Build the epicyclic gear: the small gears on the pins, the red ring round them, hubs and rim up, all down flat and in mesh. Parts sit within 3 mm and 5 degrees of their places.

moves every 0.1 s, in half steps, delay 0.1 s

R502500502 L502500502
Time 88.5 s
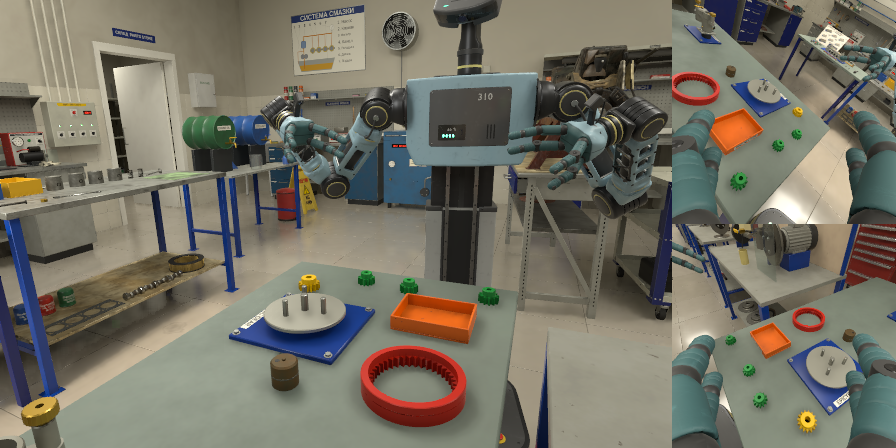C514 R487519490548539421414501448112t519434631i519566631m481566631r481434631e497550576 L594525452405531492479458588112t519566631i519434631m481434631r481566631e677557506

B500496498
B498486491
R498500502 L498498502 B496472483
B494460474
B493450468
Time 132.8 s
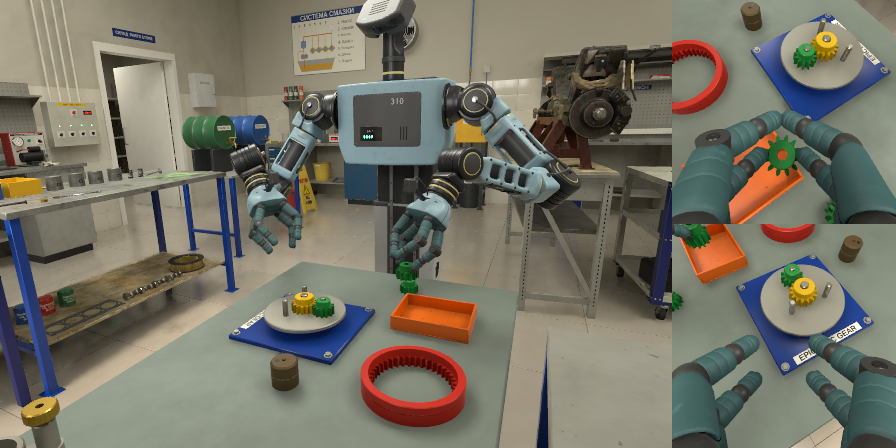C514 R467566467538574444417500444040t519472631i519528631m481528631r481472631e450554569 L525568438443575467450500587000t519504631i519491630m481478631r481519631e623546490

L365482473
L365486473498498502500e361498469
L365488473498498502500e361490477
L365492475
L365496475498498500500
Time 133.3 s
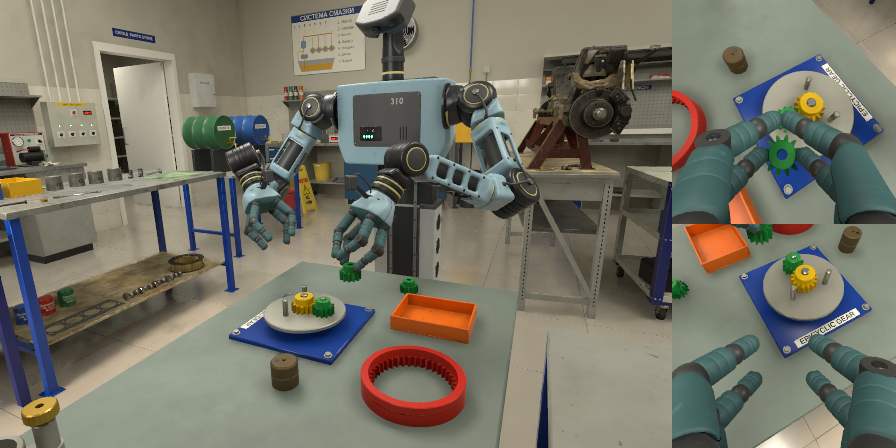C514 R464566472539574445418501443040t519472631i519528631m481528631r481472631e448553574 L497564431444575465448500585000t519504631i519491630m481478631r481519631e594547481

L374506479e384456485
L388514480498496500500e400450486
L420524486i500503499e430458490
L450530493e460470493
L478526498500500502500e482482494
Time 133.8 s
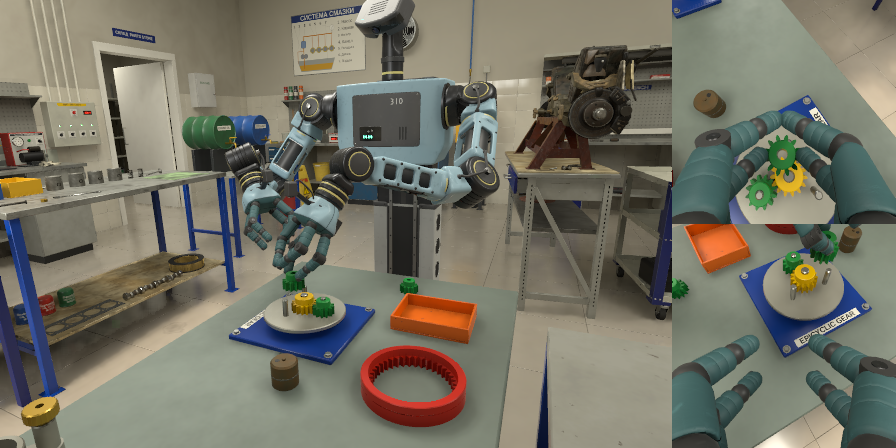C514 R463566472539574445418501443040t519472631i519528631m481528631r481472631e448554574 L473566425445575464446501584000t519504631i519491630m481478631r481519631e572539477

hold
hold
hold
hold
hold
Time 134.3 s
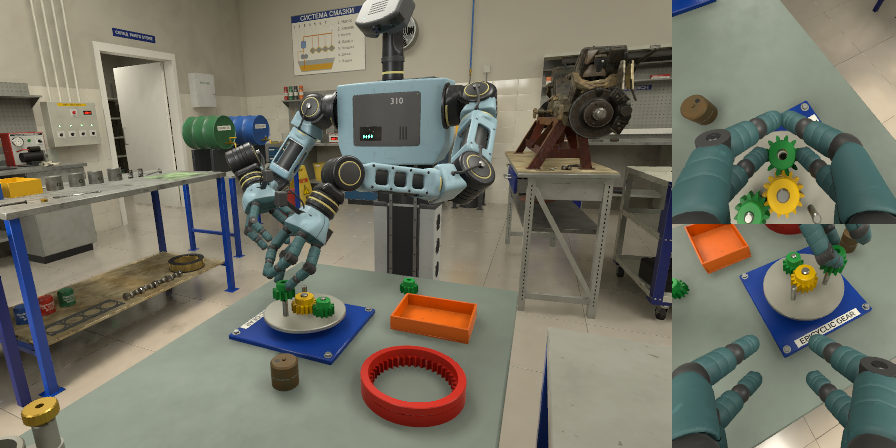C514 R464566472539574445418501443040t519472631i519528631m481528631r481472631e448553574 L470570425444575464446500584000t519504631i519491630m481478631r481519631e570537477

hold
R504498500 L504498502
L506498500
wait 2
L502498502
R502500502
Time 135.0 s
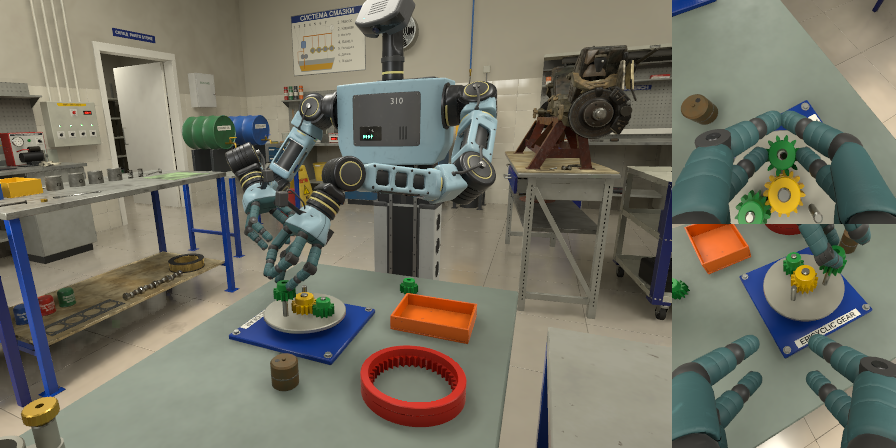C514 R464566472539574445418501443040t519472631i519528631m481528631r481472631e448553574 L470570425444575464446500584000t519504631i519491630m481478631r481519631e570537477

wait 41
L502500502
L502504504
L502506504500502500500
L502508504
L502512502
L504514502
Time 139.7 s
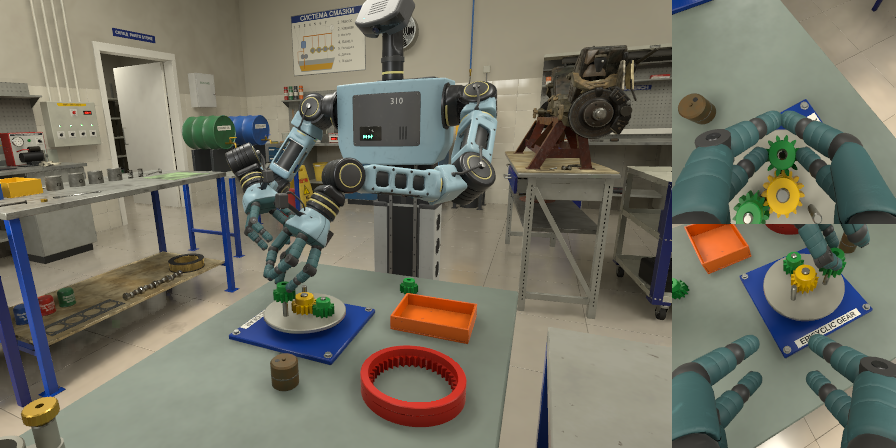C514 R464566472539574445418501443040t519472631i519528631m481528631r481472631e448553574 L470570425444575464446500584000t519504631i519491630m481478631r481519631e570537477

L502516502
L502518502
L502518502
L502518502
L502518502
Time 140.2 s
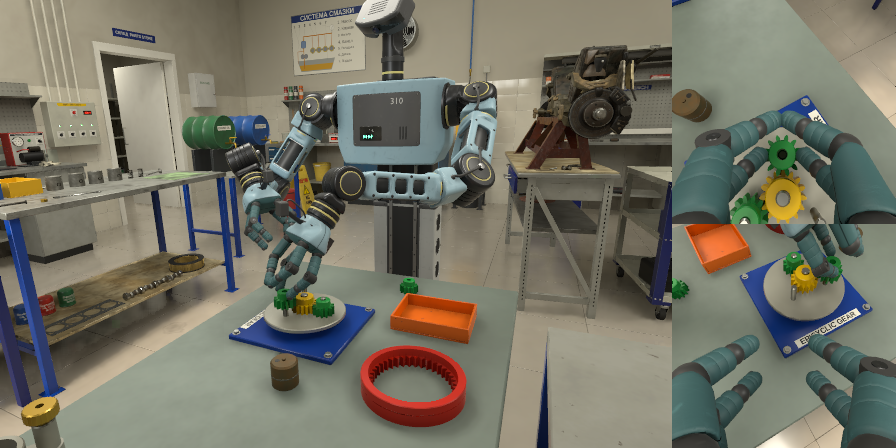C514 R464566472539574445418501443040t519472631i519528631m481528631r481472631e448553574 L470575425444575464447500585000t519504631i519491630m481478631r481519631e570538478

L502520502
L504520502
L504516502
hold
hold
